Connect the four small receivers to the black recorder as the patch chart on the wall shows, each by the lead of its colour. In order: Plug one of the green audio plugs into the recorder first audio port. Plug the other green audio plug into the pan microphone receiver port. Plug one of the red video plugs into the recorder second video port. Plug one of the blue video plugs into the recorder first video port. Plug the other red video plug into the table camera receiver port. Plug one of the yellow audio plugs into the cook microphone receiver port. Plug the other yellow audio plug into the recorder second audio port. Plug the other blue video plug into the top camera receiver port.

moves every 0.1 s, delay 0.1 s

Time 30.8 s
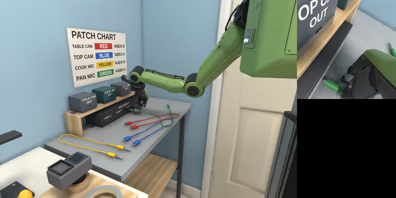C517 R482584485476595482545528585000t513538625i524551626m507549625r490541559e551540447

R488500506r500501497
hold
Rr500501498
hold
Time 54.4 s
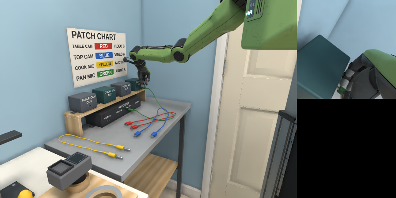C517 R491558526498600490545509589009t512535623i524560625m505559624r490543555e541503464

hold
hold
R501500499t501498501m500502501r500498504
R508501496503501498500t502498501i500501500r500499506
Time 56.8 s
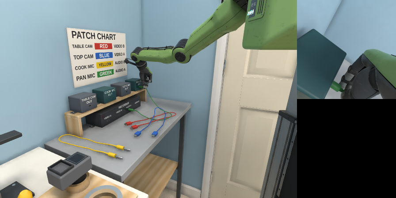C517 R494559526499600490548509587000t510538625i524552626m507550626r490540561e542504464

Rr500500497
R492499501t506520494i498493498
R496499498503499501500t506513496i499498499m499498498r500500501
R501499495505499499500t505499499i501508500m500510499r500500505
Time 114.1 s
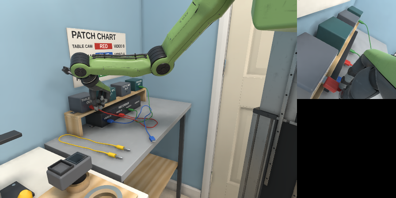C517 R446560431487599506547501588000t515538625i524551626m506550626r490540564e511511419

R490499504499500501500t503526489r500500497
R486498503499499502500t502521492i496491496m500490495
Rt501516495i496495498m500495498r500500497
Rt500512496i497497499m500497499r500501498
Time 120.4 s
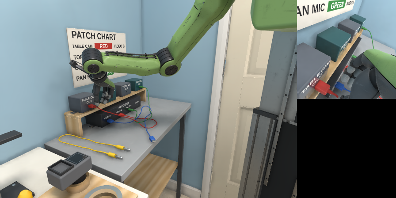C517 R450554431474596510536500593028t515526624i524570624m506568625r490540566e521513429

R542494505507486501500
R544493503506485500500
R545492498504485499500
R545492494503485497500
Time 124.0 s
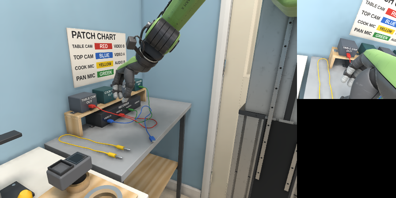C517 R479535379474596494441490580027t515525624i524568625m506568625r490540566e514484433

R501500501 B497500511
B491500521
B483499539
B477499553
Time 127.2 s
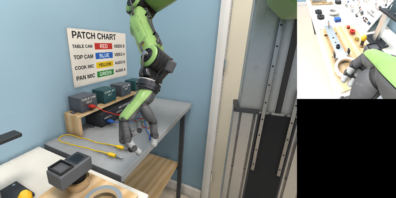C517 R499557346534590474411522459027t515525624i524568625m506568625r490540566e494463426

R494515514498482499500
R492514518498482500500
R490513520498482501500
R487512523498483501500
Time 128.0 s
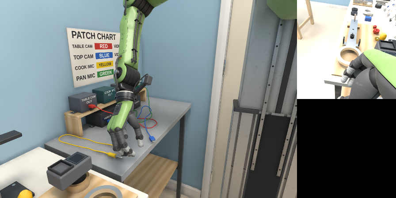C517 R489568365542590490445516418027t515525624i524568625m506568625r490540566e492459425

R479501535497484504500
R478498537496484505500
R477494538496483506500
R477492539496484507500
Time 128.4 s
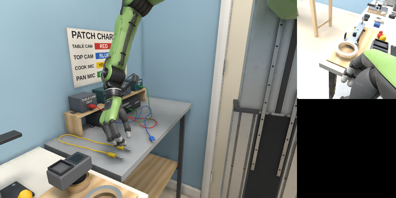C517 R479568381538592495467508406027t515525624i524568625m506568625r490540566e492458425

R478492538497486508500
R485502530500492510500
R491515520504498513500
R497523510507503514500
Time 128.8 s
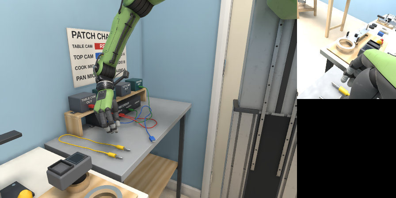C517 R470568395525597498482503402027t515525624i524568625m506568625r490540566e494459427

R501523503508506512500
R502514499505505507500
R501505499
hold
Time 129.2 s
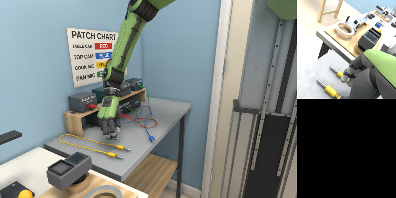C517 R470576397511599505476508403027t515525624i524568625m506568625r490540566e497462430

hold
R506512496500504504500
R512523494499509507500
R511523495498509506500
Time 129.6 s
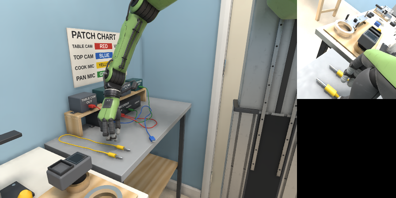C517 R470578397509599505473507404027t515525624i524568625m506568625r490540566e499464431

R506518497499508505500
R502515498499506503500
R501511499499505502500
hold
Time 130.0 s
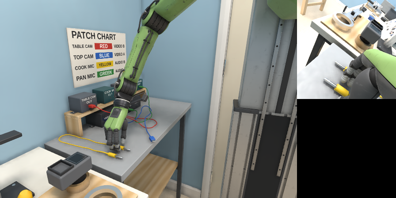C517 R473586395502600502461503408027t515525624i524568625m506568625r490540566e509474434

R500502501t500505500i500497501m500497501
Rm500496501
Rt500506500i500496501
Rt500505500i500495500m500495500
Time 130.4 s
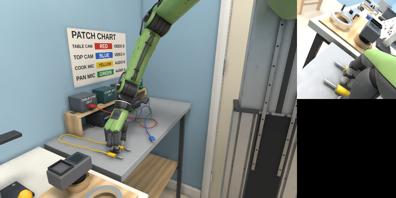C517 R473587394501600501459501409020t515529625i523563625m506565625r490540566e510475434

Rt500505500i500495500m500495500
Rt500506500i500494500m500495500
Rt500506500i500494500m500495500
Rt500502500i500493500m500495500
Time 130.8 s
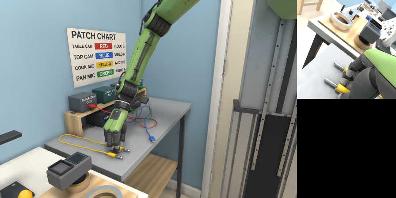C517 R473587394501600501459501409012t515533625i523560626m506559626r490540566e509475434

R502502505t500505498i500496498m500498499
R500494505502499497500t501511496i499494497m500497497r500501498
R499484504502497494500t501516494i499492496m500495496r500500497
R497474498500494491500t502517495m500493497
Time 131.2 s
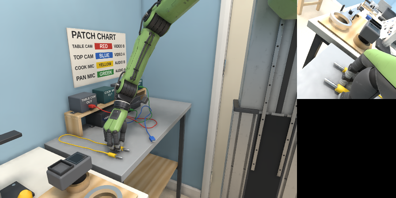C517 R473585395504600502460503408010t515533625i524558626m506558625r490540565e506471433

R499470495499492488500r500500497
R500471496496490488500t502515495r500500497
R499473499494490488500
R498474501493490489500r500501497
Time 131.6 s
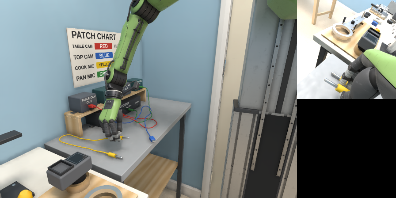C517 R472573393520598500473505404009t515534625i524557625m507558625r490540561e496460428

R498475500492489491500
R498478498491489496500
R497483496490489500500r500501497
R497486495489489503500
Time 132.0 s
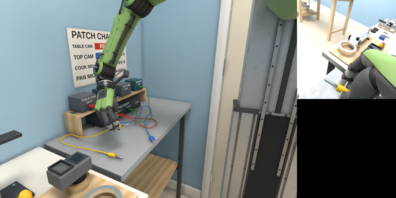C517 R472563393531595492489495401009t515534624i524557625m507558625r490541559e492458426

R498489496489490505500
R499494498493494503500
hold
R500499500
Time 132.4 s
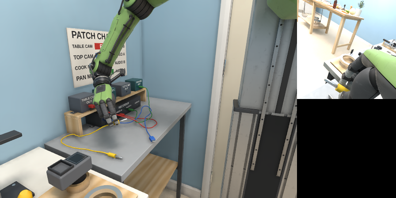C517 R470560391527595484501483401009t515534624i524557625m507558625r490542556e493460426

R500499500500500500500
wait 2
Rt503515495m499493496r500501500
hold
R501500499
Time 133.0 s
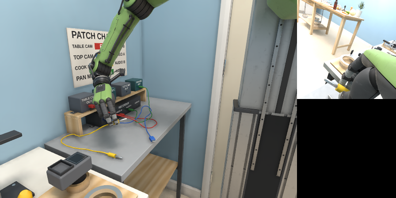C517 R470559391528595484502483402009t515534624i524557625m507558625r490543556e493460425

hold
hold
hold
B500500497
B500500487
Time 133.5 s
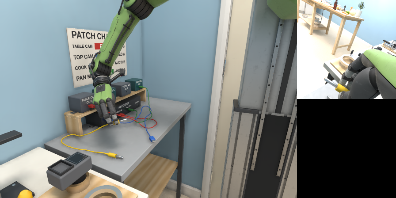C517 R471559391528595484502483402009t516534624i524557625m506557624r490543556e493460425

B500500472
R501500502 B500500458
B500500446
B500500437
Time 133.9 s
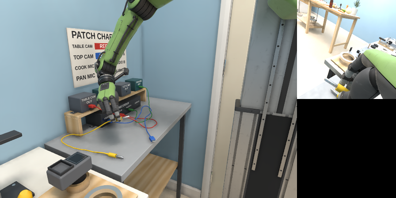C517 R472560401526595482494483402009t515534624i524557625m506557624r490543556e497460433

B500500430
B500500427
B500500427
R501500501 B500500430
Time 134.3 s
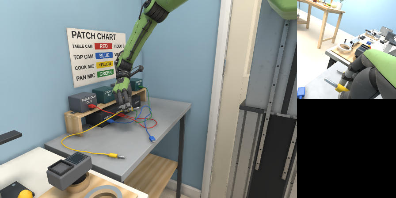C517 R483560430521595476472483406009t515534624i524557625m506558624r490543556e517460459

B501500436
R500499500 B501500445
R499499498 B500500456
B500500469
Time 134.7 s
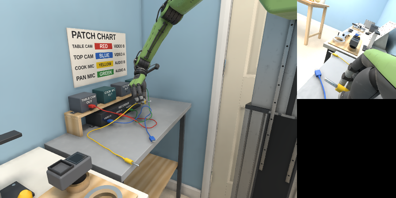C517 R496559452517595472455482413009t515534624i524557625m506558624r490543556e533460472

B500500484
R499500498t502516495m500494498
hold
hold
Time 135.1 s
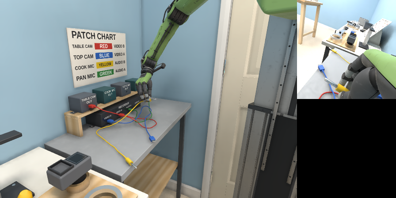C517 R499560456515595472451482415009t515534624i524557625m506558625r490543556e536460474

hold
hold
R498509497505505497500
R495517495511510495500
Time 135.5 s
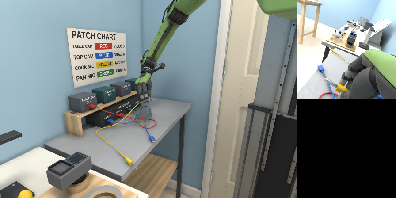C517 R499560456516595473450484415009t515534624i524557625m507558625r490543556e535459474

R494519494513512495500
R495518494513512495500
R497516496513513496500
R497514497512513497500
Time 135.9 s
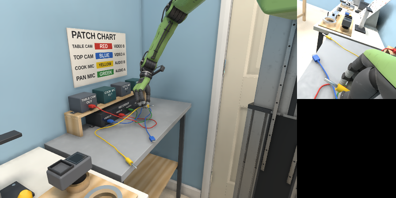C517 R497568454520597488435504424009t515534624i524557625m507558625r490543556e534457474

R496512498512514498500
R495510499512515499500
R494508500511515500500
R494506501511514501500
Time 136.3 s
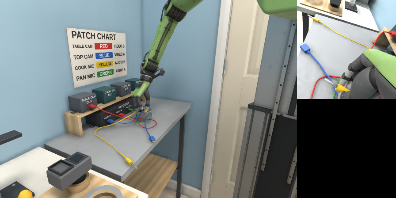C517 R495573453521598501421518442009t515534624i524557625m507558625r490543556e532456474

R493504502511515502500
R493503503510515503500
R492501503509515504500
R491499504509516505500
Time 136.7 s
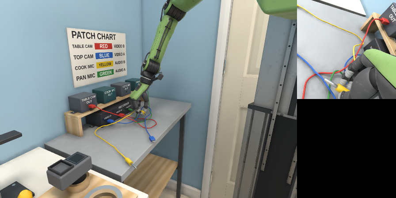C517 R492575455519598511409522464009t515534624i524557625m507558625r490543556e532457474

R490497505508516505500
R490495506508515506500
R489494507508515507500
R489493507507516507500
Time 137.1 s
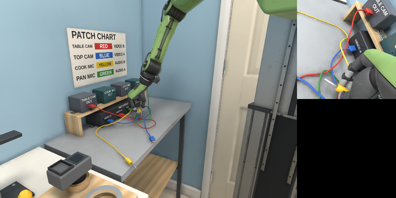C517 R487573458515597519402517490009t515534624i524557625m507558625r490543556e533458473

R489492507506516507500
R490492507506515508500
R490491508505515508500
R490490508505515508500
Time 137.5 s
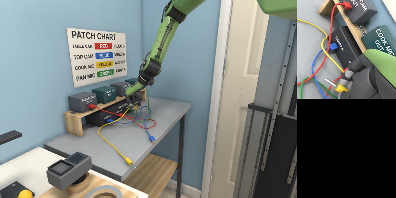C517 R482570461509596525401505514009t515534624i524557625m507558625r490543556e533460473

R489490508505516509500
R490490508504516509500
R490489509504515509500
R490489509504515509500
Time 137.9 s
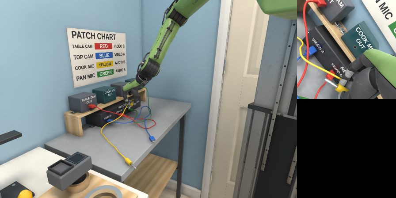C517 R478565465503595530408491537009t515534624i524557625m507558625r490543556e535464472

R491489508503516509500
R493489508503516509500
R493489508503515509500
R494490507503515509500
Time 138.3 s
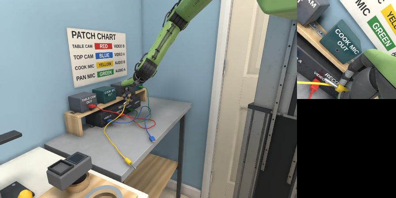C517 R474561469497594534421477557009t515534624i524557625m507558625r490543556e536469471

R495491507502516509500
R495491507502516509500
R496492506502516509500
R497493504501516509500
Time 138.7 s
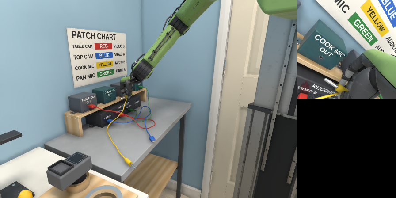C517 R472558472493592538438466571009t515534624i524557625m507558625r490543556e537474469

R499494503501516509500
R499495502501516508500
R499497501500517508500
R500498499500517508500
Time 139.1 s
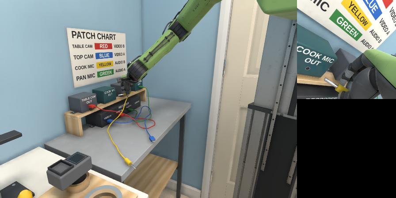C517 R471555473491591541466459584009t515534624i524557625m507558625r490543556e537482464

R500499497500517507500
R501500495499517507500
R501502492499517506500
R501504489498517506500
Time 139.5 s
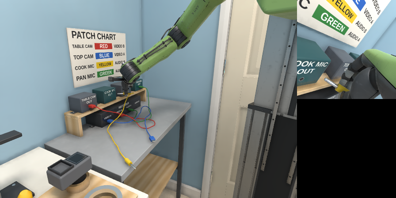C517 R471555472492590542493457590009t515534624i524557625m507558625r490543556e535490458

R500505486498517506500
R500506483497517505500
R498506480497517503500
R495506479497517502500
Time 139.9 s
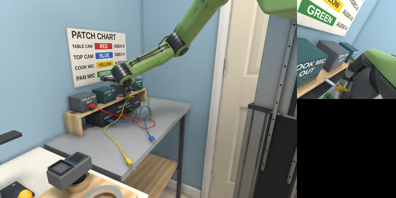C517 R471558465495591540520461590009t515534624i524557625m507558625r490543556e531498448

R489504484497516499500
R484502490496514497500
R488500495497508498500
hold
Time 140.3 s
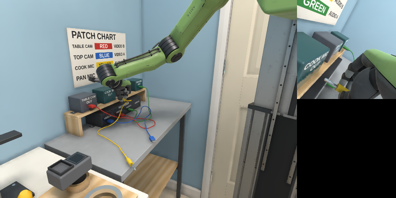C517 R467559459505593536538465586009t515534624i524557625m507558625r490543556e523501438

hold
hold
hold
hold
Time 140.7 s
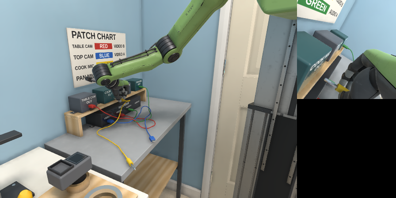C517 R466559459506594535540466585009t515534624i524557625m507558625r490543556e521501437

hold
R500500501
hold
hold
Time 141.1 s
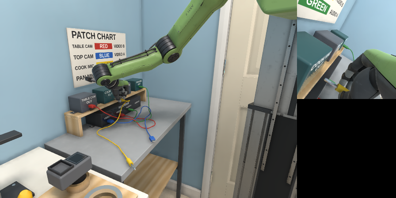C517 R466560459506594535540466585009t515534624i524557625m507558625r490543556e521501437

hold
R494499502499502498500
R489498504498504497500
R491498503498503498500
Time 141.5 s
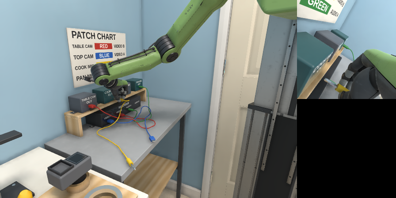C517 R464559460509594533542466584009t515534624i524557625m507558625r490543556e518500435

hold
hold
R502500500500500500500
R501500500
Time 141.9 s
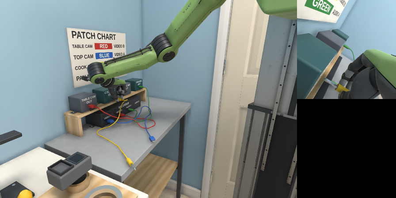C517 R463559460510594532542467584009t515534624i524557625m507558625r490543556e517499434

R499500500
R497499501499500499500
R496499502
R496499502
